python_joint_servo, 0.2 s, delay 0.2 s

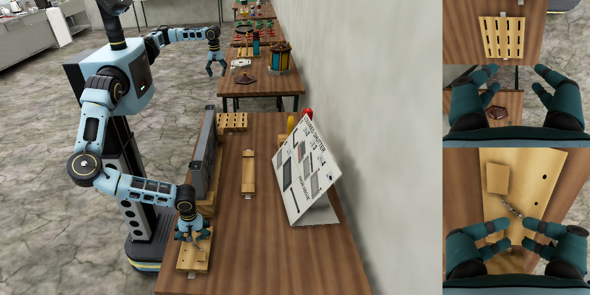R joints -9 62 -18 90 -118 67 -2, 345 -444 51, -2 4 -100, -98 -17 1, 15, tips 19 -16 109, 19 16 109, -19 16 109, -19 -16 109. L joints 109 98 -107 113 88 -92 16, 365 460 329, 1 1 -100, -100 -1 -1, 57, tips 18 36 131, 19 -37 131, -19 -36 131, -19 36 131. Torso joints 800. Base. Camera 562 -1030 892, -11 80 -59, 99 9 -8
right.servo_j([-0.151, 1.078, -0.310, 1.573, -2.062, 1.162, -0.032])
right.gripper.move(0.015)
right.move_thumb(0.019, -0.016, 0.109)
right.move_index(0.019, 0.016, 0.109)
right.move_middle(-0.019, 0.016, 0.109)
right.move_ring(-0.019, -0.016, 0.109)
left.servo_j([1.906, 1.715, -1.871, 1.976, 1.531, -1.609, 0.272])
left.gripper.move(0.057)
left.move_thumb(0.018, 0.036, 0.131)
left.move_index(0.019, -0.037, 0.131)
left.move_middle(-0.019, -0.036, 0.131)
left.move_ring(-0.019, 0.036, 0.131)
torso.move(0.800)
base.move(0.000, 0.000, 0.000)

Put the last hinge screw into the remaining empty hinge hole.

right.servo_j([-0.140, 1.118, -0.361, 1.580, -2.025, 1.140, -0.362])
right.gripper.move(0.016)
right.move_middle(-0.019, 0.016, 0.110)
left.move_thumb(0.018, 0.037, 0.131)
left.move_middle(-0.019, -0.037, 0.131)
left.move_ring(-0.019, 0.037, 0.131)
